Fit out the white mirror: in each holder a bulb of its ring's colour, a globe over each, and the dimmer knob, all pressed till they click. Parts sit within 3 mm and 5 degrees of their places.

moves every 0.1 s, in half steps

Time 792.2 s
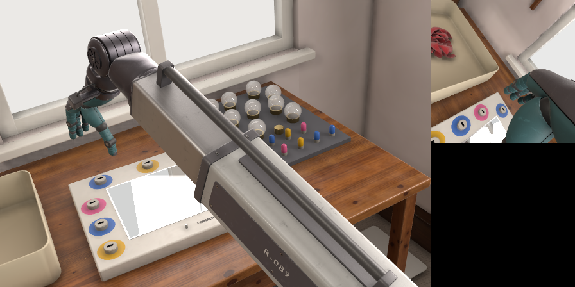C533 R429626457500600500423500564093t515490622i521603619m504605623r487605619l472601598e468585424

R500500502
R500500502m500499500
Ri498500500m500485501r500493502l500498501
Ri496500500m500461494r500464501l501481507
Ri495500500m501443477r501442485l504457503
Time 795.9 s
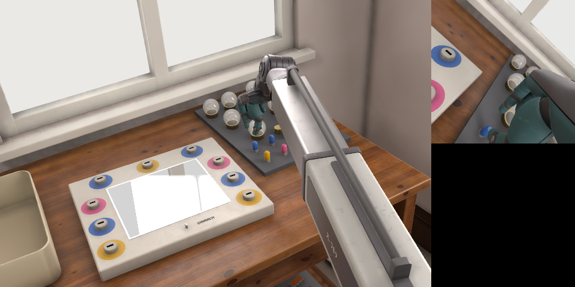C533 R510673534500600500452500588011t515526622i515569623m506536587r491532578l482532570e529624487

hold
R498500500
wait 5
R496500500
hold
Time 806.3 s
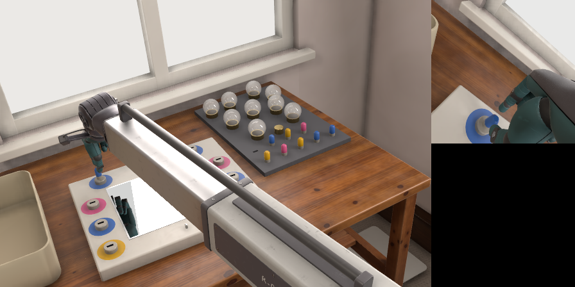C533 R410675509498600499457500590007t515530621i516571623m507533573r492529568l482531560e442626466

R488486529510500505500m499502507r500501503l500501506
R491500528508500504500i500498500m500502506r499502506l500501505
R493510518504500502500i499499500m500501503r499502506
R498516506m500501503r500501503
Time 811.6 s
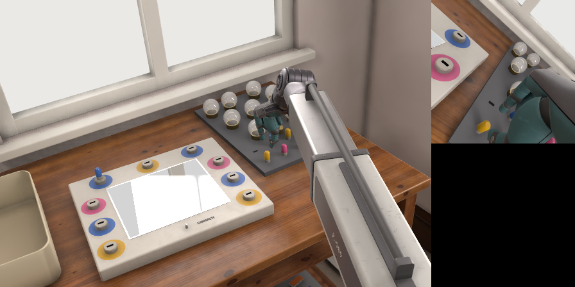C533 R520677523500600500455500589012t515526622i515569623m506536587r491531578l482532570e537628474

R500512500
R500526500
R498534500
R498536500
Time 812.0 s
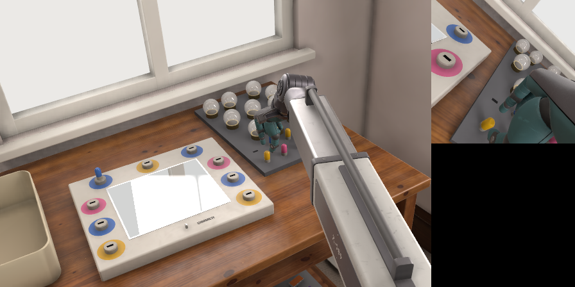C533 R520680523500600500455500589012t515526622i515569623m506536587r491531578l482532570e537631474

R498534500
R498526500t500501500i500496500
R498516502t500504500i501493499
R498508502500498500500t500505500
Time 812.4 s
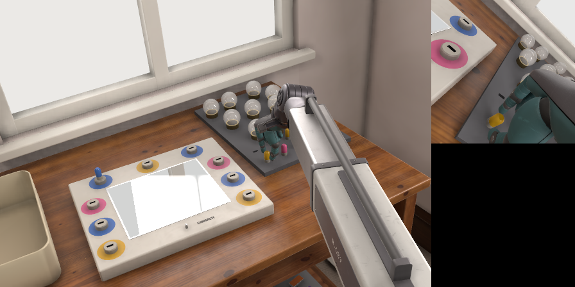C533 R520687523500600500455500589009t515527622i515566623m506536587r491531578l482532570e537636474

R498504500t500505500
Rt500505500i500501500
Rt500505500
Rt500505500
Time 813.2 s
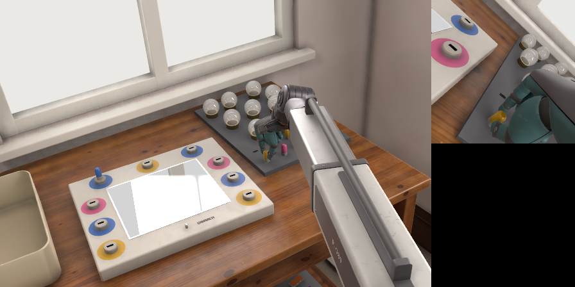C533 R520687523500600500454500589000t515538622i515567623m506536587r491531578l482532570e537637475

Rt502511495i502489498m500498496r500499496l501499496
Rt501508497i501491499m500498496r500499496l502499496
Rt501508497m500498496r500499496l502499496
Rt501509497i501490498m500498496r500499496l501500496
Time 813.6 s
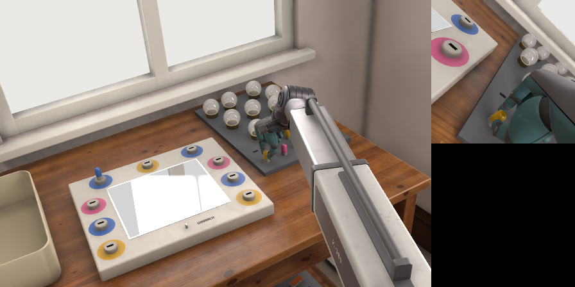C533 R520687523500600500454500589000t515539621i516565623m506534582r492530574l483531565e537637475

Rt501512496i501489498m500499496r500499496l501499496
R498492502t501513496i502488498m500499496r500499496l501499496
R496482502m500499496r500499496l501500496
R490468499t501514495m500499496r500499496
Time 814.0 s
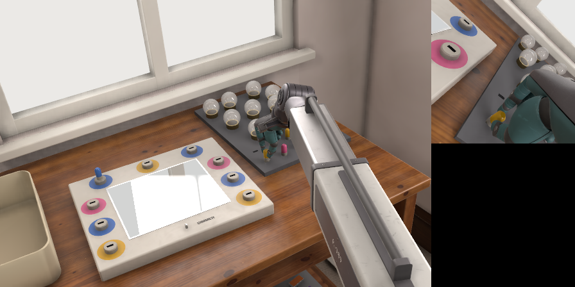C533 R520686523500600500454500589000t515538622i516563622m506533578r492529570l484530560e537635475

R480454499m500499496r500499496
R458444498500502500500t502515494m500499496r500500496l500500498
R434444499502502500500m500499496
R410454497504502500500
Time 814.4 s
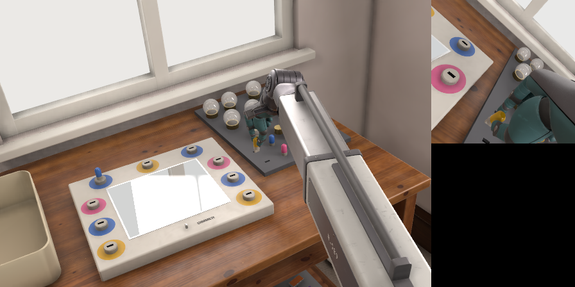C533 R511675523500600501455499589000t515538622i516563622m507532573r492528566l484531557e530626474

R394470496504502502500m500500497r500500497
R388480498504502502500
R386488498504504502500
R386492496504504502500
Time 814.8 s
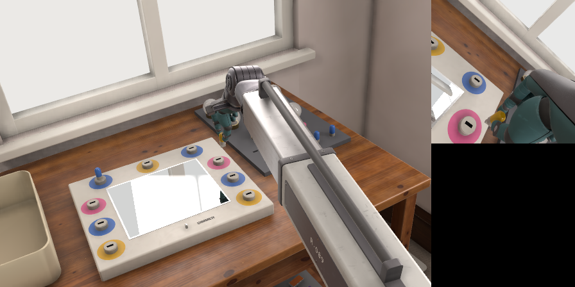C533 R488670522499600503457496590000t515538622i516563622m507532570r492528565l484531556e510623473

R386492496504504502500
R386490498506502504500
R386492496506502504500
R386496496504502502500
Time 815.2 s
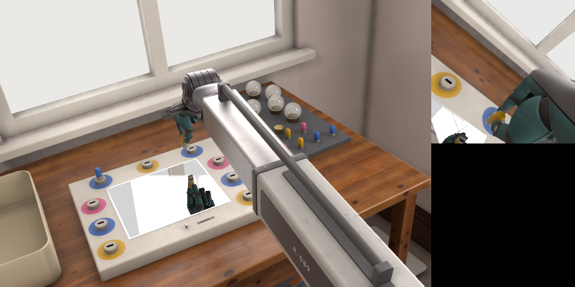C533 R464668522497600507459493591000t515538622i516563622m507532570r492528565l484531556e490622471

R388502496504502502500
R402514497
R422524498502502502500
R448530499
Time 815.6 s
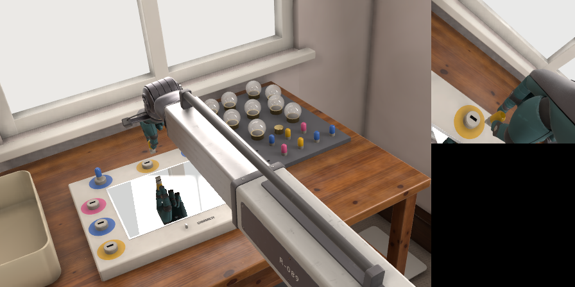C533 R443671521496600509460491591000t515538622i516563622m507532570r492528565l484531556e471625470

R472532501
R490526499
R498514500t504515494i501490498r500501498
hold
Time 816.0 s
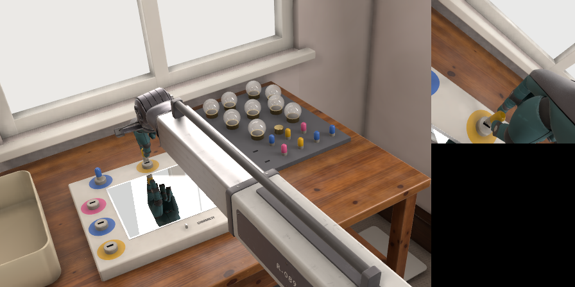C533 R439676521496600509461490591000t515538622i516563622m507532570r492528564l483531556e468629470

hold
hold
hold
hold
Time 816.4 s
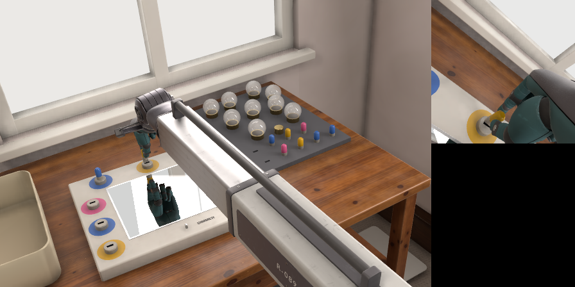C533 R439676521496600509461490591000t517538622i516563622m507532570r492529564l483531556e468629470

R502500502
hold
hold
Rt501515494
hold
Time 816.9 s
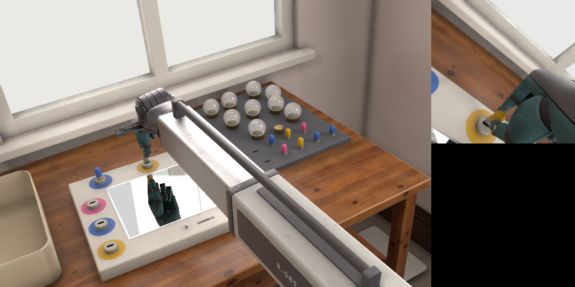C533 R440676521496600509461490591000t517538622i516563622m507532570r492529564l483531556e468629470

hold
hold
hold
hold
R498500502492496496500
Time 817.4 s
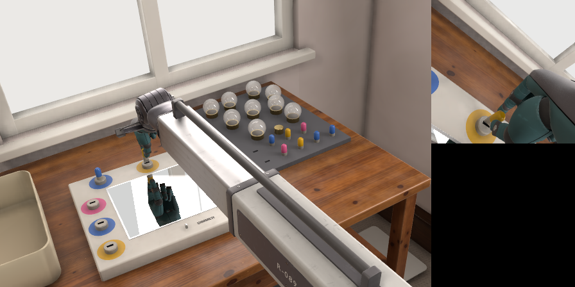C533 R440676521496600509461490591000t516538622i516563622m507532570r492529564l483531556e468629470

R498502502486492491500
R498502504490494493500
R500504504
R500506504
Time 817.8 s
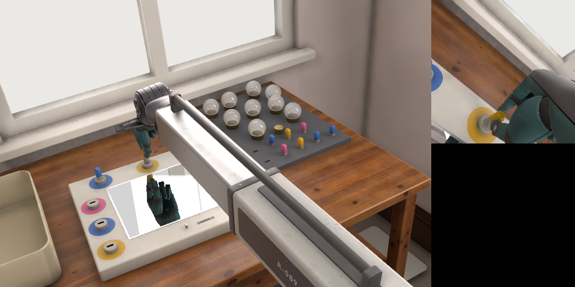C533 R440677521500600503457498590000t516538622i516563622m507532570r492529564l483531556e467628474

R500506502
R500506502
R500506500
hold
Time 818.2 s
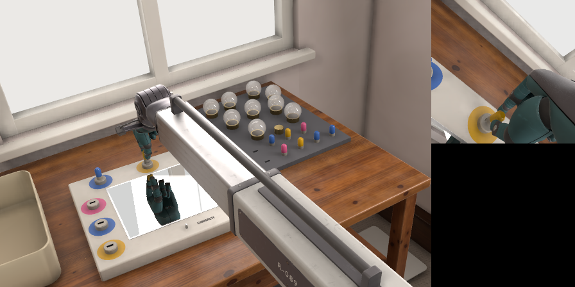C533 R440678522500600503457498590000t516538622i516563622m507532570r492529564l483531556e467629475

hold
hold
R500502500
R498506500t501511495i501492498
R498508500t500504499i500497500r500500499
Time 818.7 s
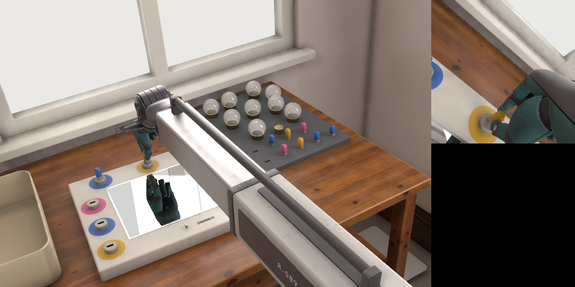C533 R440679522500600503457497590000t516538622i516564622m507532570r492529564l483531556e467630475

Rt500499500i500501500r500500501l501500500
Rr499500500l499500500
R500498500t500499500i500501500r500500499l499500500
R500492500i500501500r500500499l500500501
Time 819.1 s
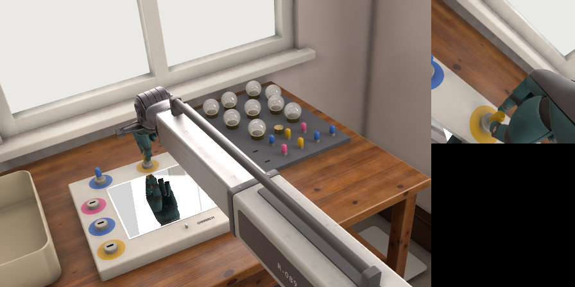C533 R440679522500600503457497590000t516536622i516565623m507532570r492529564l483531556e467630475

R500486500t500497499i499503500l501500500
R500476502t500492499i500507500m500500503r500500503l500500502
R498470506t500491500i500506500m500501507l500501506
R493476520t499493500i499503500m500500509r499501509l500501510
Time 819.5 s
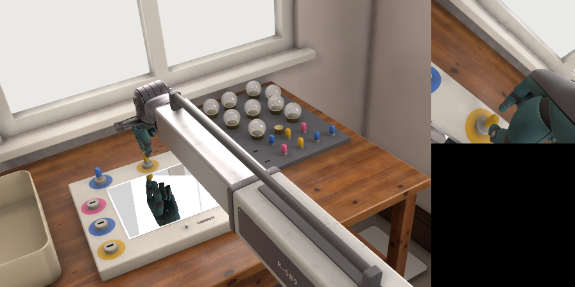C533 R439674522500600503457497590007t516530622i516571623m507532573r492529566l483531558e467626475

R486488533i499499500m500503510l500500506
R486500531i499497500l500499506
R491510518i500498500m500502504r500501503l500500505
R500516504m500501503r500501503
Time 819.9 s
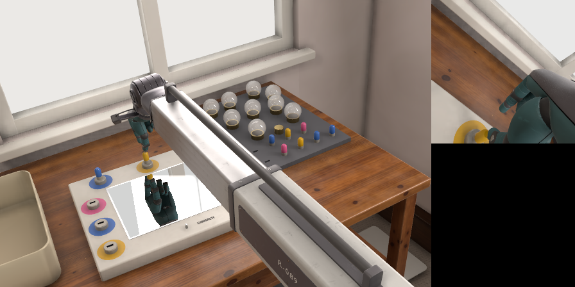C533 R437674528500600502457498590011t515527622i515569623m507535583r492530575l482530567e464625481

R502520498m500501503r500501503
R504526496m500501503l500501502
R502530496t499497502
R502532496t499495503
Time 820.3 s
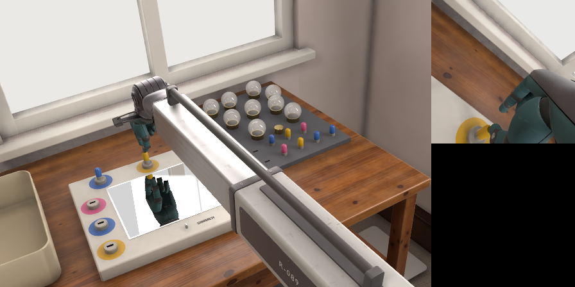C533 R438675527499600502457498590005t516532619i515569623m507536586r492531578l482531569e465627480

R500532498t498491504l500501502
R500532502t498488505
Rt498486505l500501501
Rt498484506
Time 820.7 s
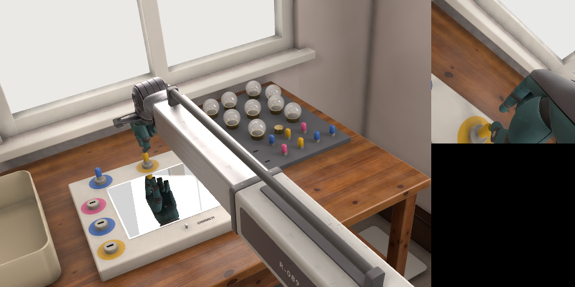C533 R438675526499600502457498590003t516534618i515569623m507536586r492531578l482532570e465627480

Rt497482506
R500530502t497481506
R498520504t497479506
R498510508t497478506
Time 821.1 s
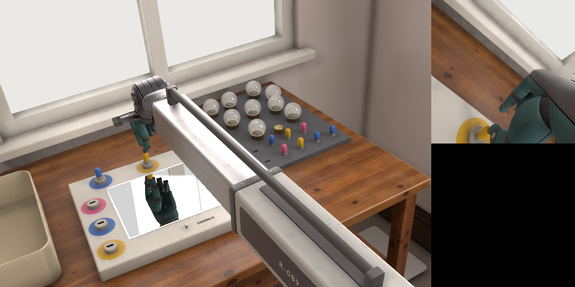C533 R438675527499600502457498590007t515530621i515569623m507536586r492531578l482532570e465627480

R496498508t497478505
R502486504t497480504
R518476501t498488501
R538468500t501509498
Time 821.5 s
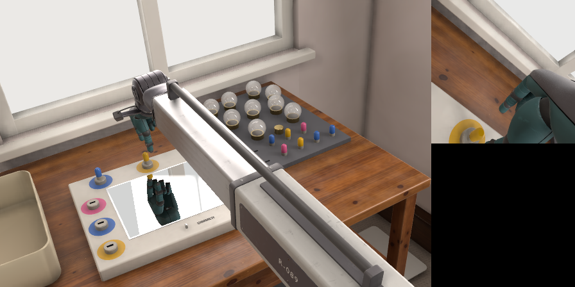C533 R440671528500600502457498590026t513511625i515569623m507536586r492531578l482532570e466624481

R564476501t502514497
R584486502t502512497
R596494503
R600500503498498500500
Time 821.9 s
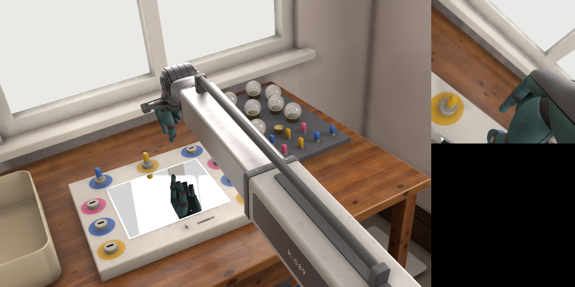C533 R455668528499600503457497590012t515525622i515569623m507536586r492531578l482532570e481621480

R602502501t500501500
R602504501
R602504501498500498500
R602504501498498498500
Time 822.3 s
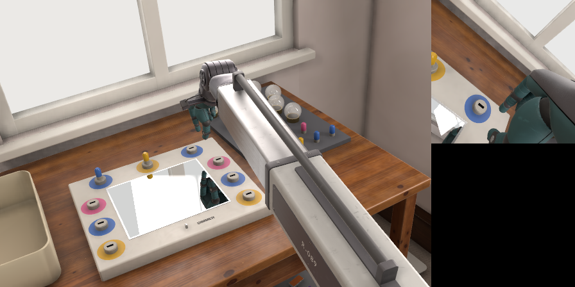C533 R480669528500600501456499590012t515526622i515569623m507536586r492531578l482532570e500621480

R602502503
R602502503
R602504501
R602504501498498498500
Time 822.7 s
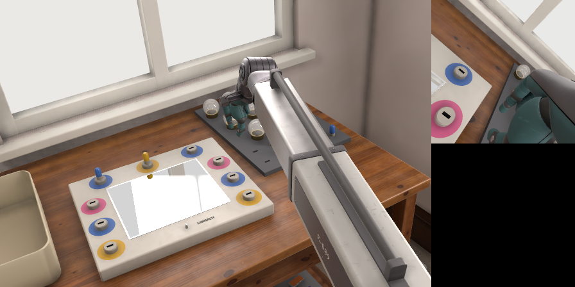C533 R502669529500600501455499589012t515526622i515569623m507536586r492531578l482532570e520622480

R600504501
R600506503
R594510503498500500500
R582514502
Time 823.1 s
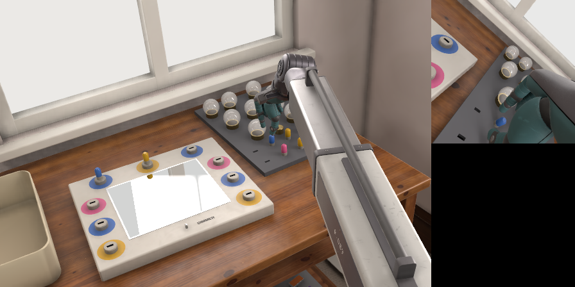C533 R521671529500600500454500589012t515526622i515569623m507536586r492531578l482532570e538623481

R564520501
R546524500
R526522501
R512518501
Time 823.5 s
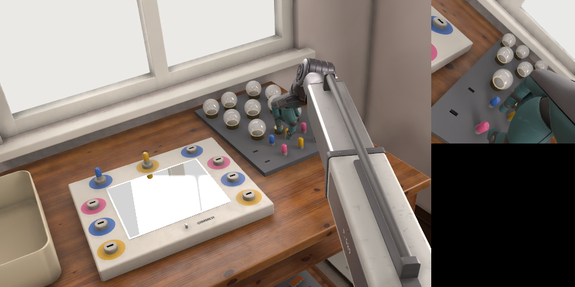C533 R532676529500600500454500589012t515526622i515569623m507536586r492531578l482532570e547626481

hold
hold
hold
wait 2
R496500500
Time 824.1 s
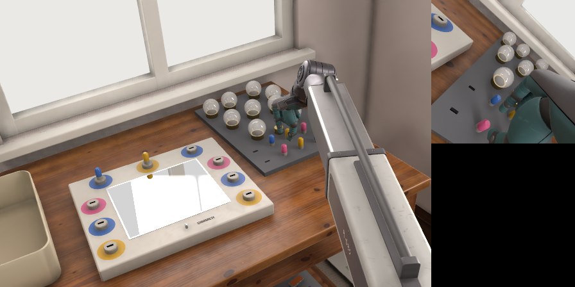C533 R532676529500600500455500589012t515526622i515569623m507536586r492531578l482532570e548627481

hold
R496500500
hold
hold
R498512500
